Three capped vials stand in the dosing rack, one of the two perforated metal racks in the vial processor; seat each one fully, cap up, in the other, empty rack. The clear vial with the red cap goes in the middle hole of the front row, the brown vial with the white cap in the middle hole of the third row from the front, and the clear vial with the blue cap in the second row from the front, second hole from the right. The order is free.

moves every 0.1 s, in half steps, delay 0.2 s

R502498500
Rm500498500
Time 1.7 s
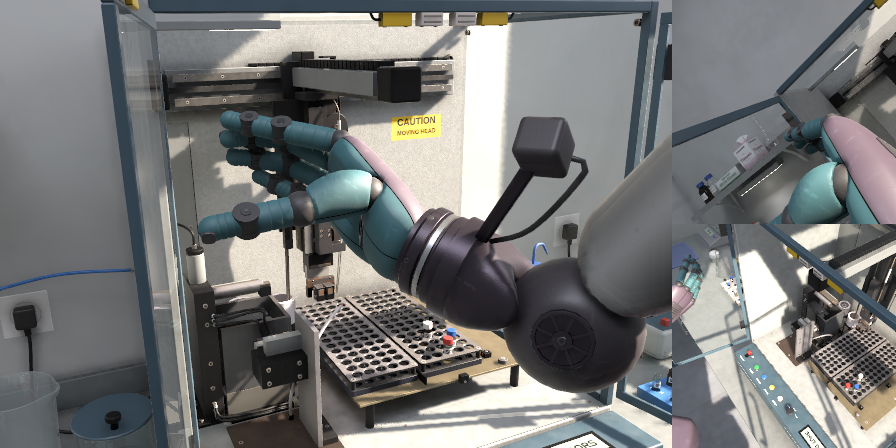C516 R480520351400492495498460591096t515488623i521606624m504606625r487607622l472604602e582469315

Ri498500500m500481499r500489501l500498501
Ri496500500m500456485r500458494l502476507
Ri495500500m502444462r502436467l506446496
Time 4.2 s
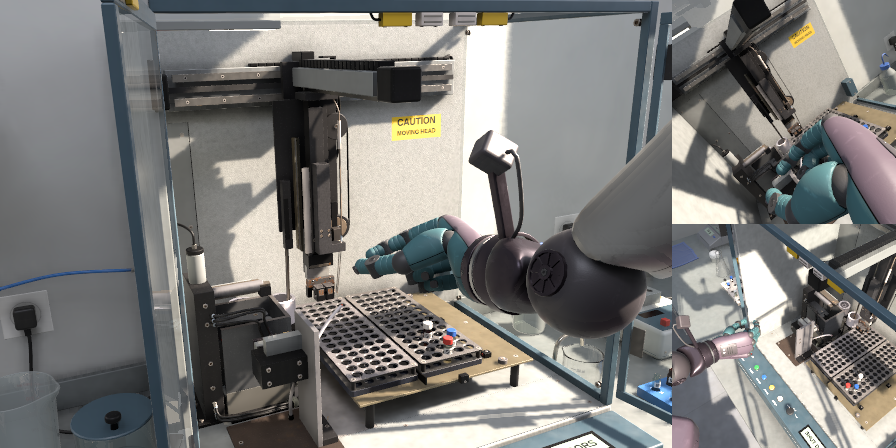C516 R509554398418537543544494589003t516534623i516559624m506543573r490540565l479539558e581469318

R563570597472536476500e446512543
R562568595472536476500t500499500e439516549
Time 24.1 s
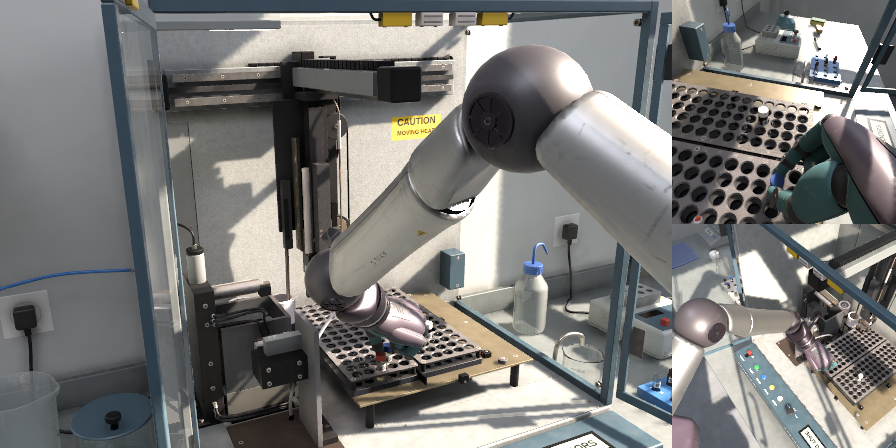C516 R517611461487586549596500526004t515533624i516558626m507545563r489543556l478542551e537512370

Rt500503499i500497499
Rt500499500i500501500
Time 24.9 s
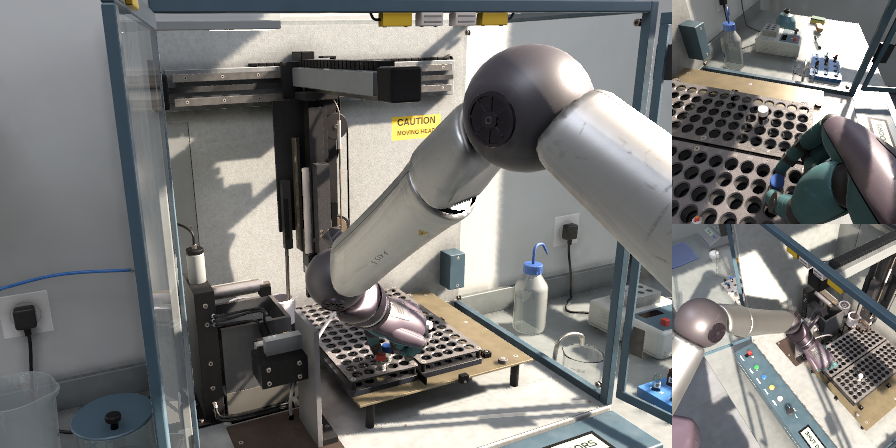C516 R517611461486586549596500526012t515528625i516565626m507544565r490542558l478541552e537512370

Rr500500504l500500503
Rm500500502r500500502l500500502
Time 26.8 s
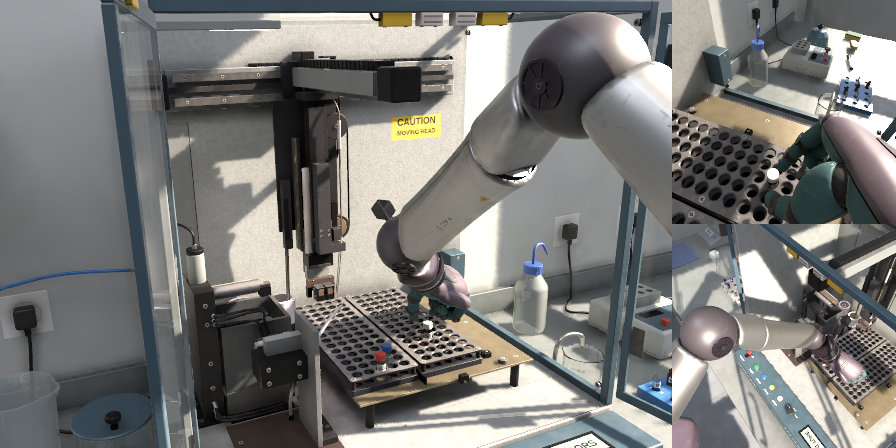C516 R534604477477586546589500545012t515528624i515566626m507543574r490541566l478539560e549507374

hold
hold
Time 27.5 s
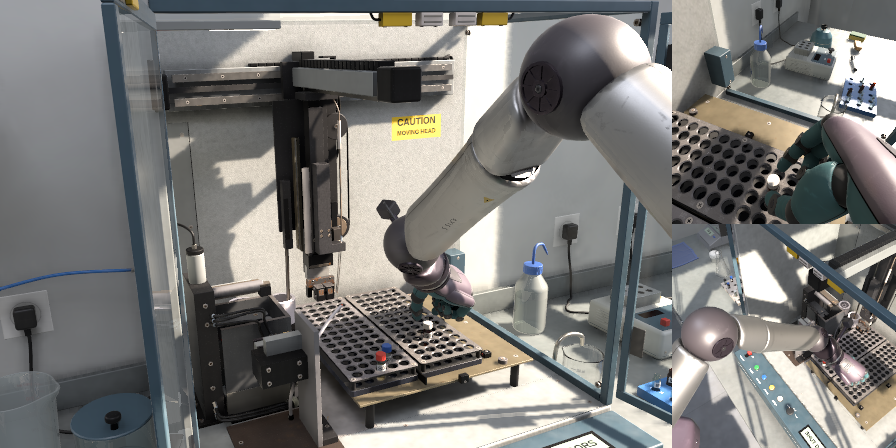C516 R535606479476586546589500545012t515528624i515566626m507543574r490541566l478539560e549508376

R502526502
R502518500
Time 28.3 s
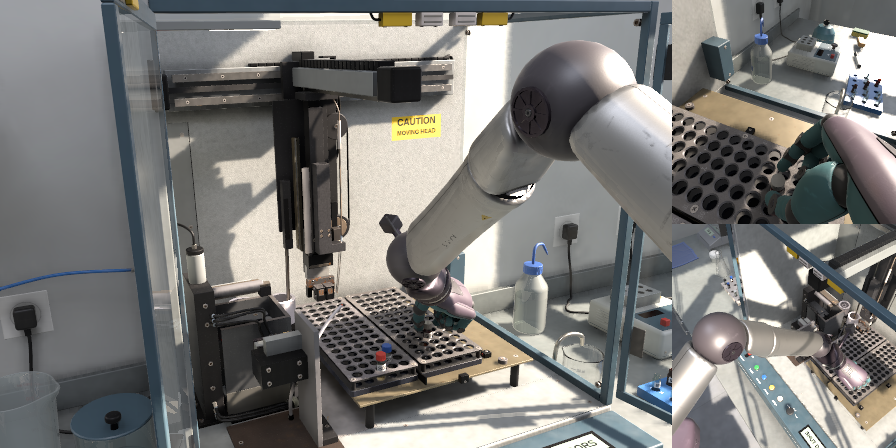C516 R535611480476586546589500545008t515530625i515563626m507543574r490541566l478539560e549512378

Rt500502499i501495499
Rt501506498i502492497m500500499r500500498l501501498
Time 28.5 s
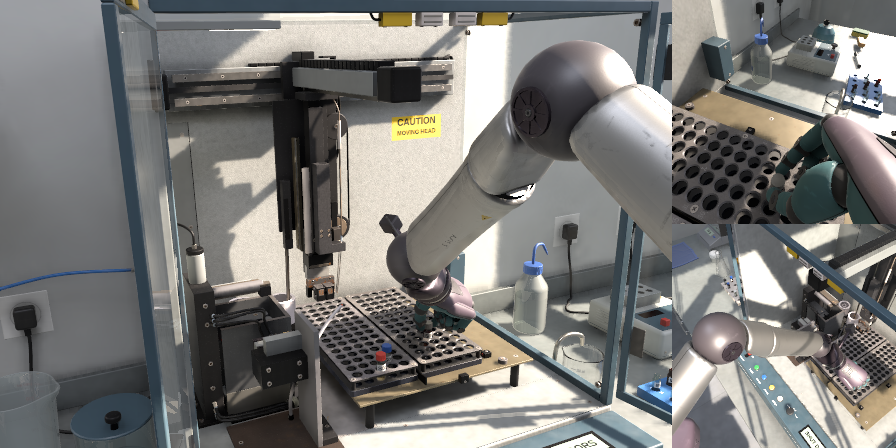C516 R535611480476586546589500545005t515532625i515560626m507543574r490541566l478539560e549512378

Rt501510497i502490496m500500497r500500497
Ri501492497l501501497
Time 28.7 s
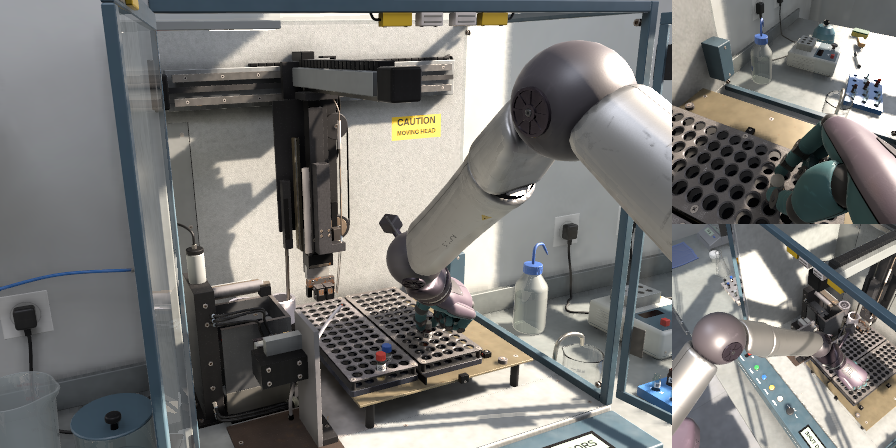C516 R535611480476586546589500545004t515532625i516558627m507543574r490541566l478539560e549512378

Rt501511497i501491497m500500497r500500497
Rm500500497r500500497l501500498
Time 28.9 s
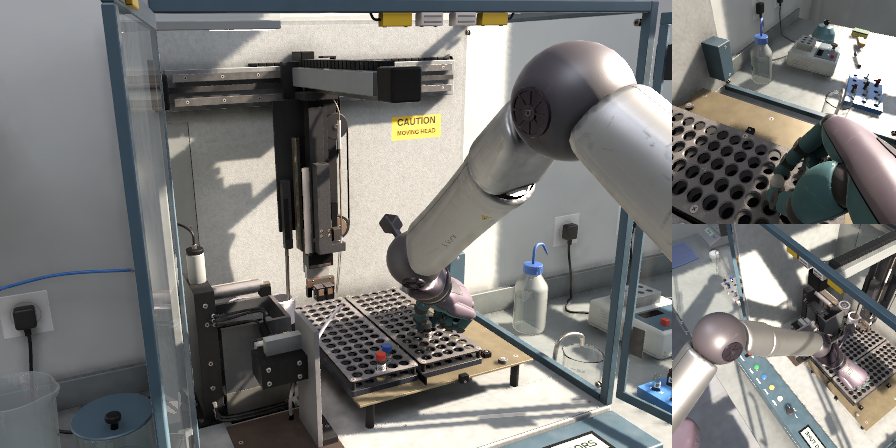C516 R535611480476586546589500545003t515532625i516558626m507543572r490541564l479540558e549512378

Rm500500497l500500498
Rm500500497r500500497l500500498
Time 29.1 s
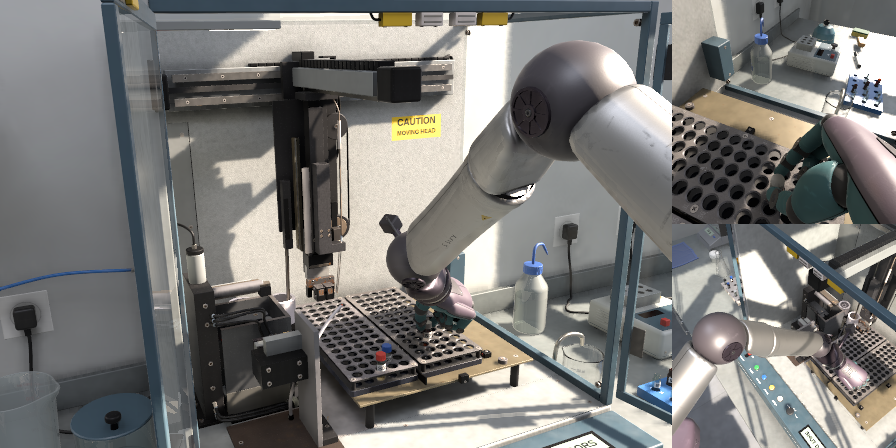C516 R535611480476586546589500545003t515533624i516558626m507543570r490541563l479540557e549512378

hold
R502496498m500500497r500501497l500501498
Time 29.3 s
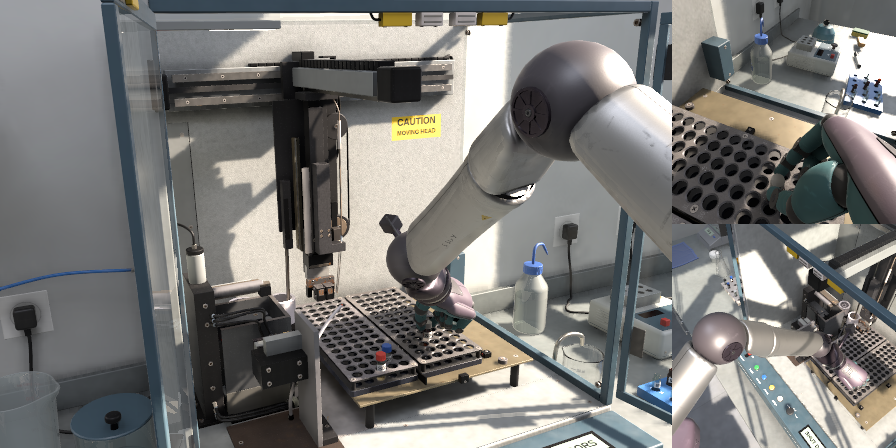C516 R535611480476586546589500545003t515533624i516558626m507543568r490541561l479540555e549512378

R502480498
R499462496
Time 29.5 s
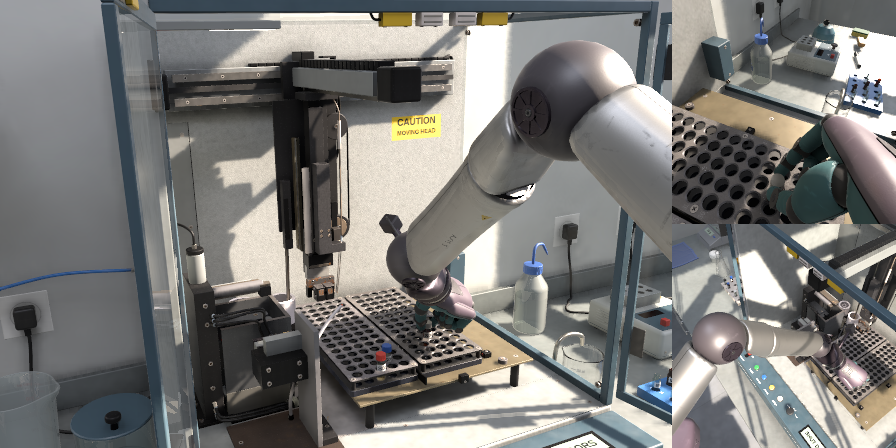C516 R535611480476586546589500545003t515533624i516558626m507543567r490541560l479540554e549512378

R492444492m500501498r500501498l500501498
R482438484
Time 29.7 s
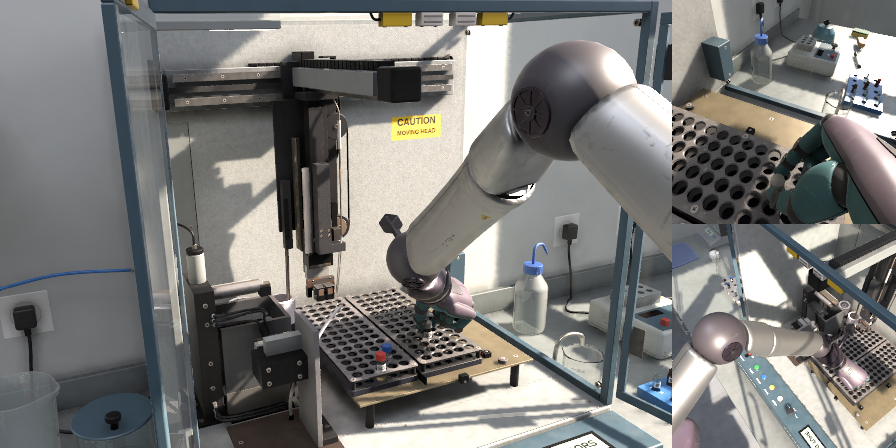C516 R535610480476586546589500545003t515533624i516558626m507544565r490541558l478541553e549511378

R461448472498500509500
R442466460494500518500m500501498r500501499e504470481
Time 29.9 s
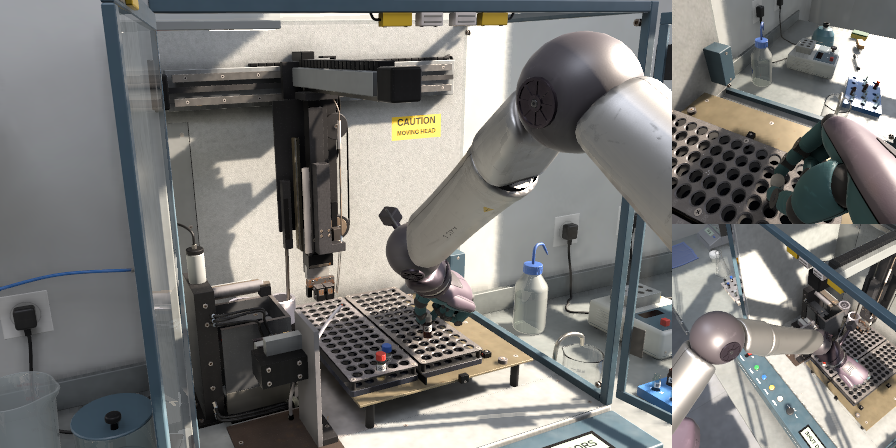C516 R535606480476586546589500545003t515533624i516558626m507544565r490542557l478541552e550508376

R422482446490500527500e504472481
R408494437486500530500
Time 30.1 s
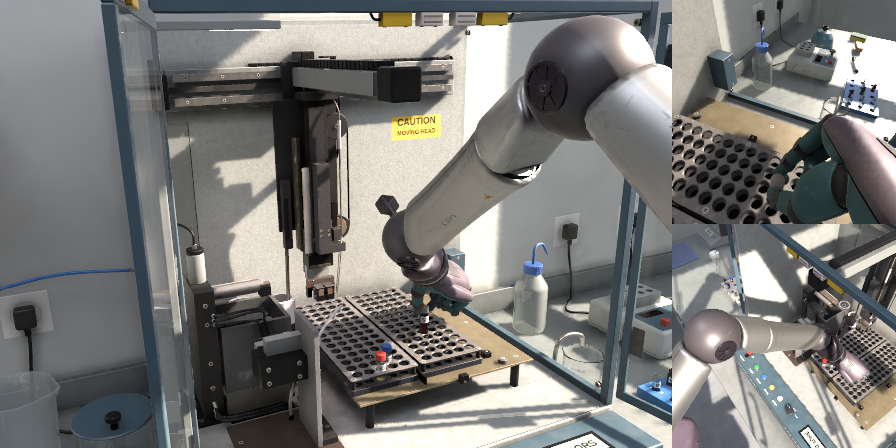C516 R532602478475585545589502545003t515533624i516558626m507545564r490542557l478542551e551505374

R411500440488498529500
R423508448489498525500
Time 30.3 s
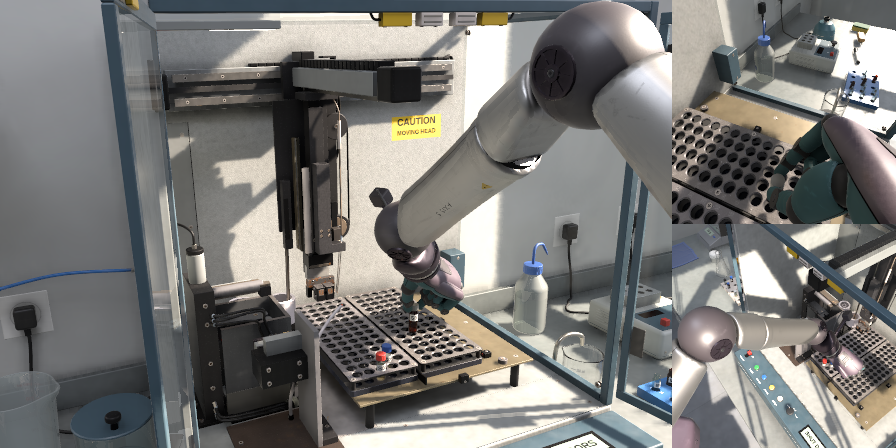C516 R526601474469585543589510545004t515533624i516558626m507545563r490543556l478542551e551503373

R446518461
R465526473
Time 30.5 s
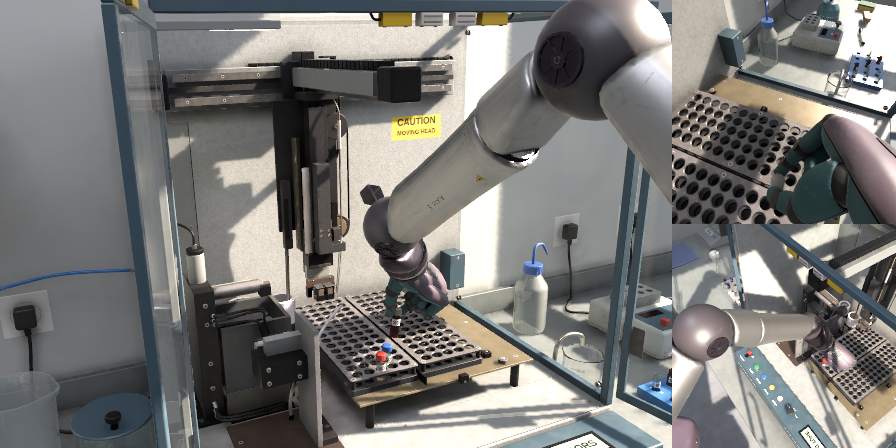C516 R518601469462584540588518544004t515533624i516558626m507545562r490543556l478542551e551502372

R480524484
hold
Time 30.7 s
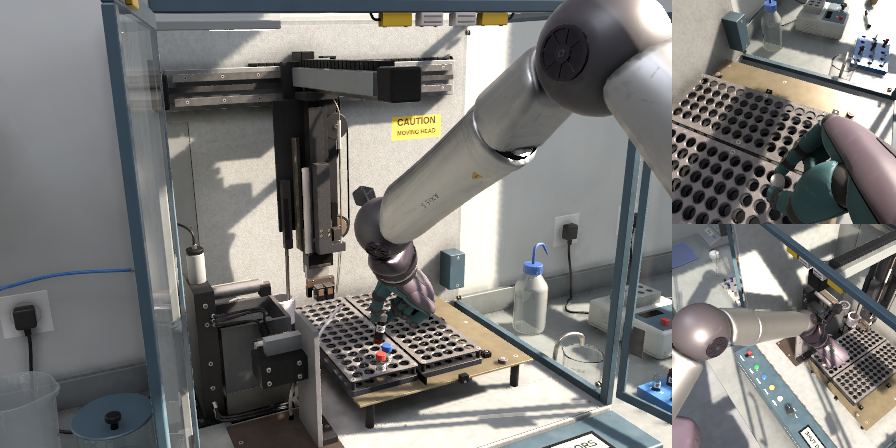C516 R514602466459583538587523544004t515533624i516558626m507545562r490543556l478542551e551502372

hold
hold
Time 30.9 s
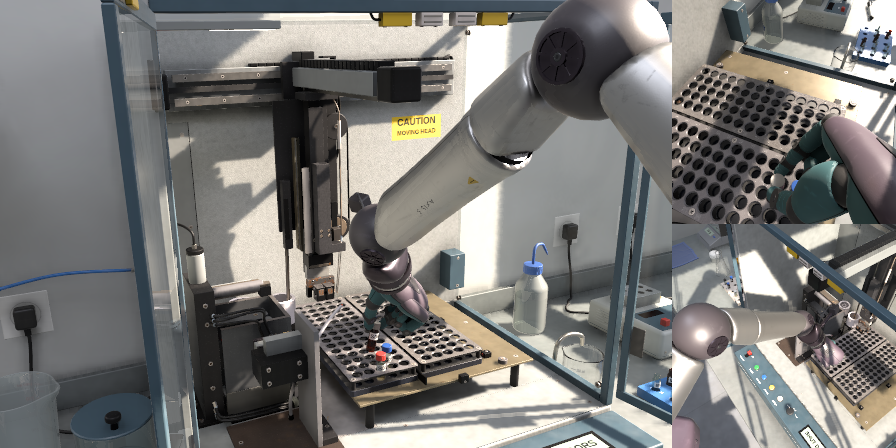C516 R512604465458583538586524544004t515533624i516558626m507545562r490543556l478542551e550503372

hold
R502500498
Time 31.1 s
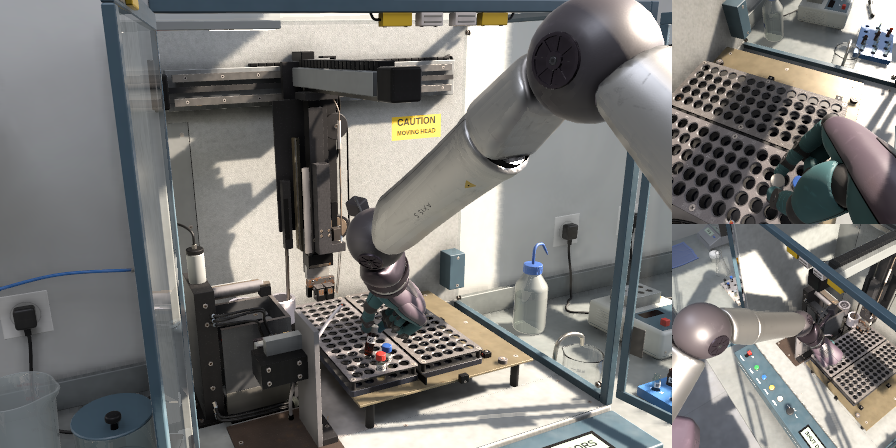C516 R512605465458582538586524544004t515533624i516558626m507545562r490543556l478542551e550503372

R501504496
R503506497
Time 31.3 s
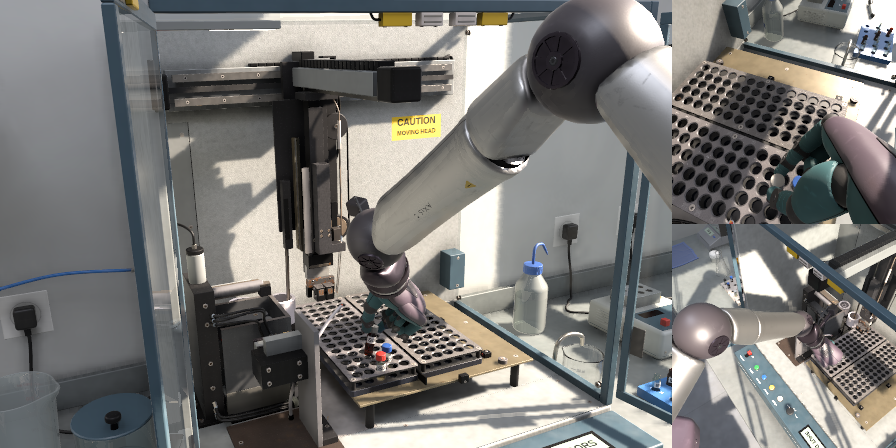C516 R512605465458582538586524544004t515533624i516558626m507545562r490543556l478542551e550503372

R506506499
R509504502500500502500
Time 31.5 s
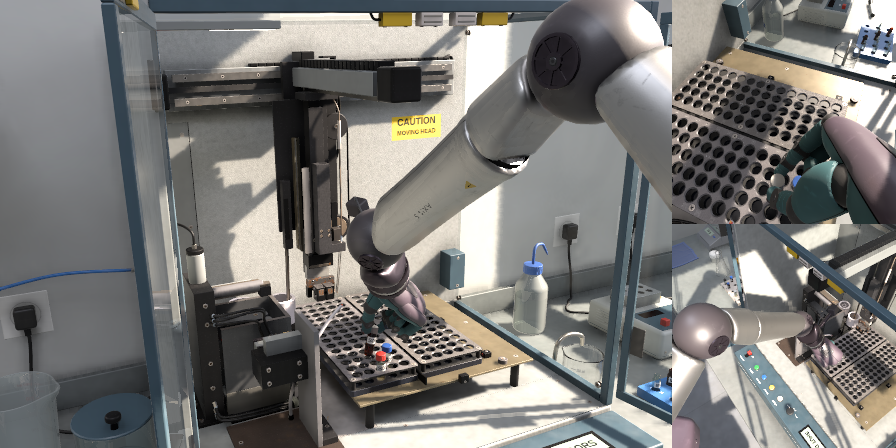C516 R512605465458582538586524544004t515533624i516558626m507545562r490543556l478542551e550504372

R509502504t502510497
R507502503502500502500
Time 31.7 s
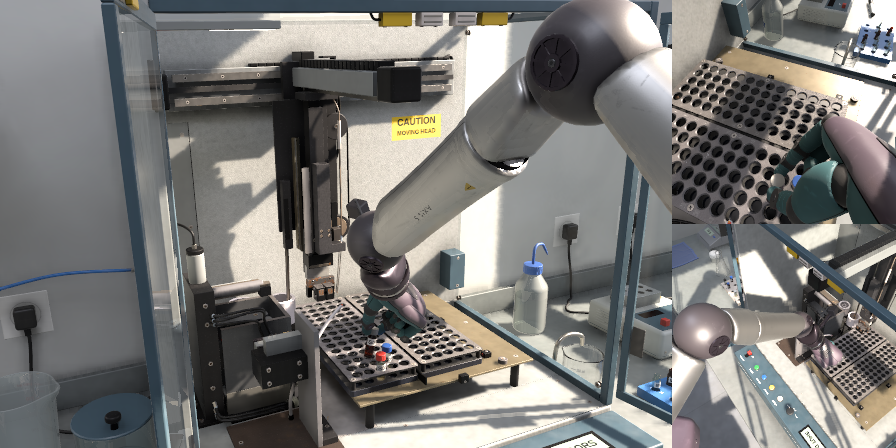C516 R512606465458582538586524544004t515533624i516558626m507545562r490543556l478542551e550504373

R502504500504500499500
R497506497506500492500
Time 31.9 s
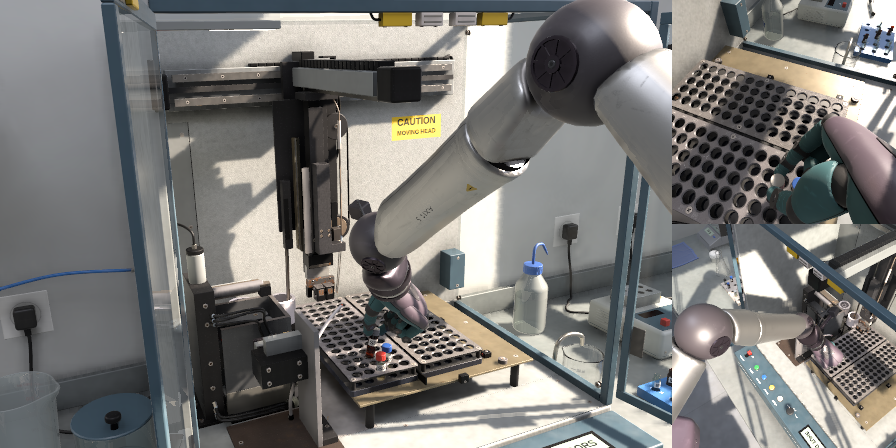C516 R513606466457582538586524544004t516533624i516558626m507545562r490543556l478542551e550504373

R492506494509500484500
R488504492511500477500
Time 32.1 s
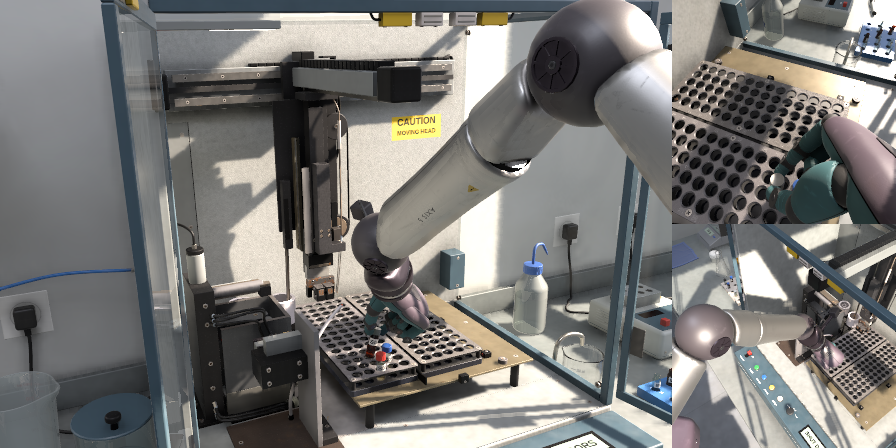C516 R513607466457582539586524545004t516533624i516558626m507545562r490543556l478542551e549504373

R486504491512500473500e440528481
R486504491512502473500
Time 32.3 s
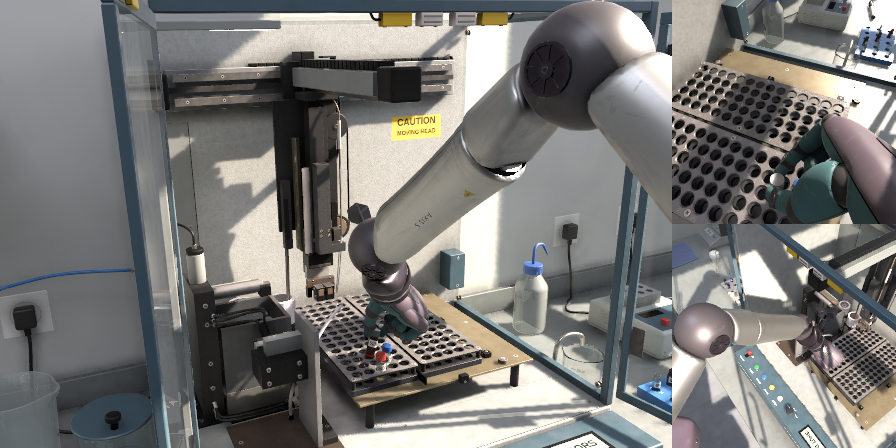C516 R513607466461583540587519545004t517533624i516558626m507545562r490543556l478542551e546506372

R490506492511502475500
R492504494508502480500
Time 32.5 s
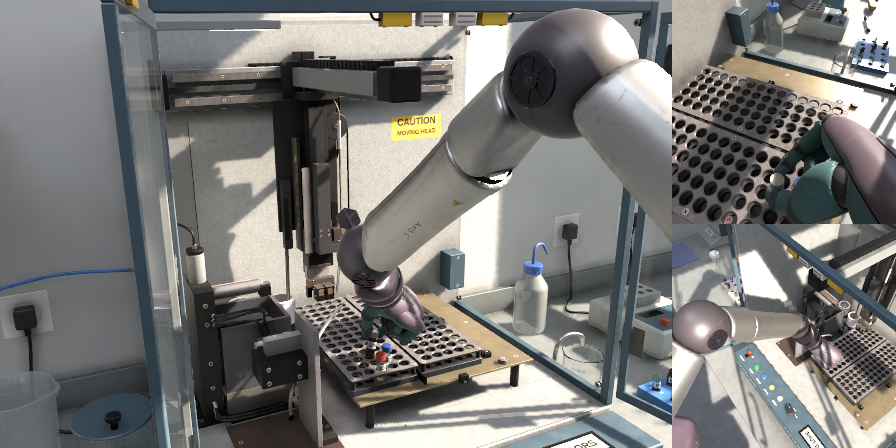C516 R512608465467584543588511546004t517533624i516558626m507545562r490543556l478542551e542508370

R497506495505500487500
R499506496
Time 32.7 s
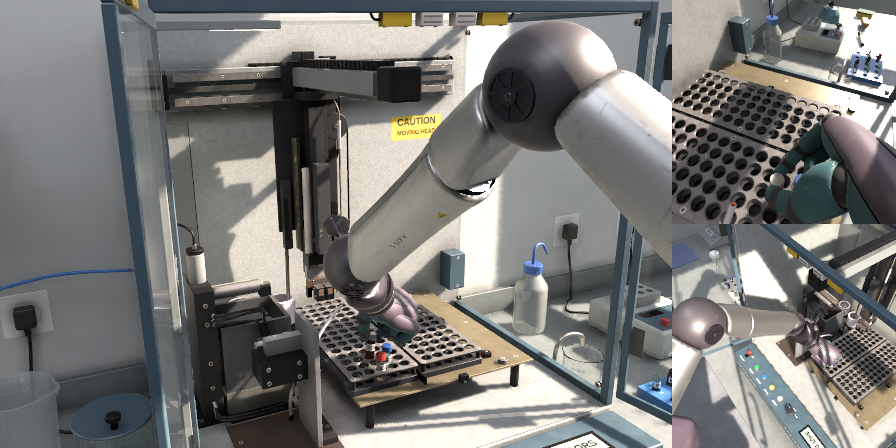C516 R511609465473585546589504545004t517533624i516558626m507545562r490543556l478542551e538510369

R499508496
R499508496
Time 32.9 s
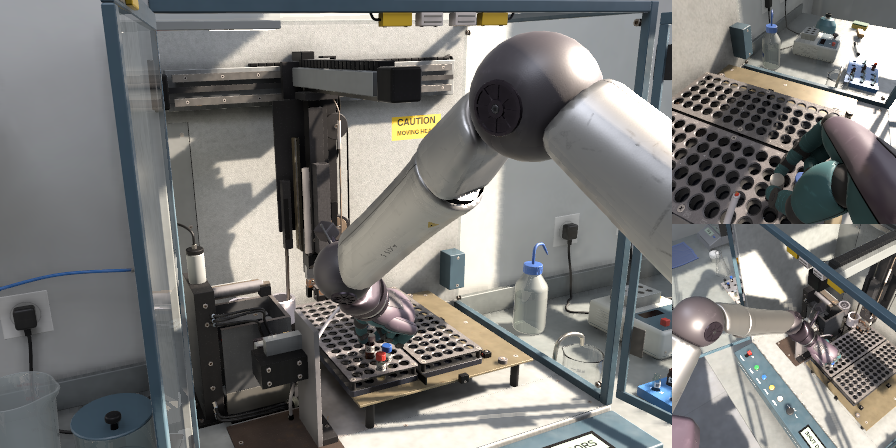C516 R511609465476585547589500545004t517533624i516558626m507545562r490543556l478542551e537511369

R499508494498500500500
R499508494
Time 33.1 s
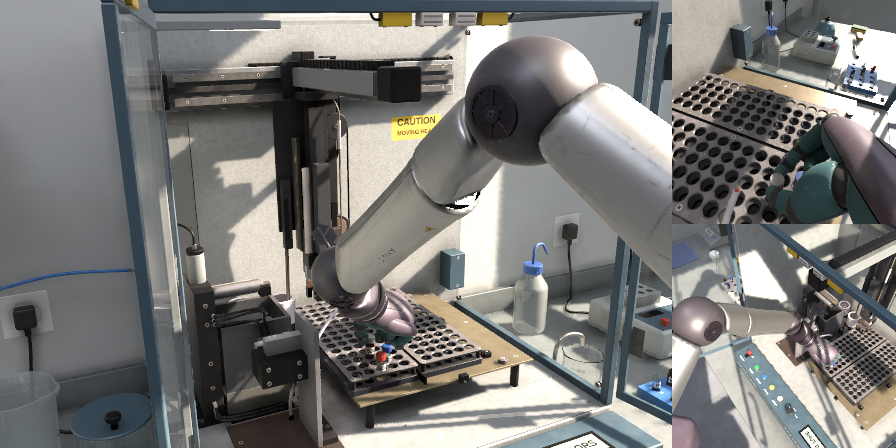C516 R511610465476585547589500545004t517533624i516558626m507545562r490543556l478542551e537511369

hold
Rt499510497
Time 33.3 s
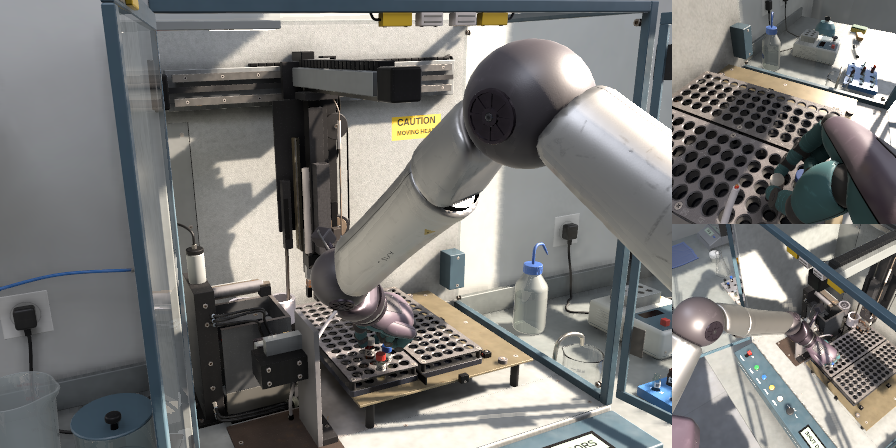C516 R510611465476585547589500546004t517533624i516558626m507545562r490543556l478542551e537512369

hold
hold
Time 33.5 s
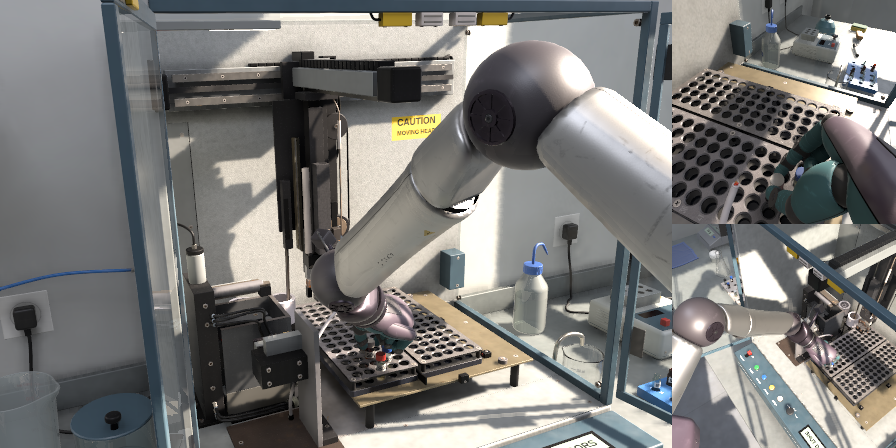C516 R510611464476586546589500545004t516533624i516558626m507545562r490543556l478542551e537512369

Rt501506498i501494498
Rt501501500i500499500
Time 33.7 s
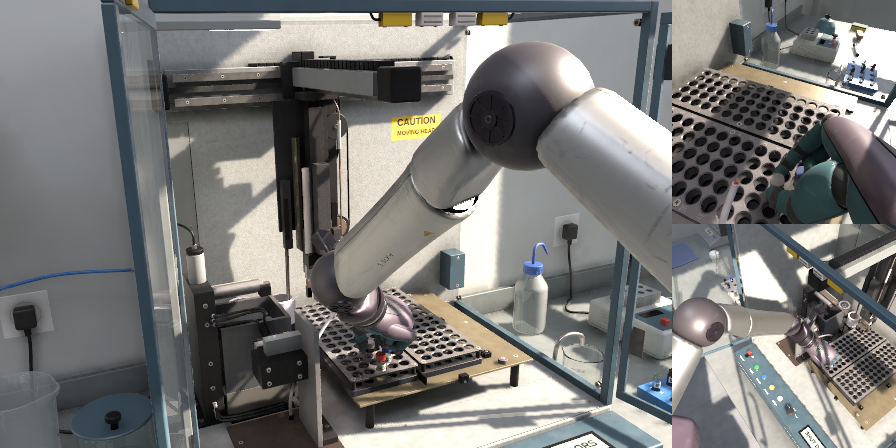C516 R510611464476586546589500545004t515533624i516558626m507545562r490543556l478542551e537512369

Rt501498500i500502500
Rt500496500i499504500
